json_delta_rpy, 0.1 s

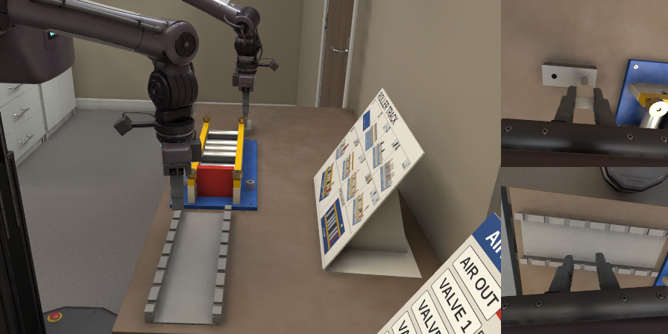R 436 -310 142, 0 0 -100, -20 98 0, 31. L 550 443 78, -1 0 -100, 0 -100 0, 23. Base. Camera 565 -1103 573, 0 91 -42, 100 1 3

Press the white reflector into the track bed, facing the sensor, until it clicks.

{"left": {"position": {"x": -0.4, "y": -1.8, "z": 14.8}, "grip": 0.00}}
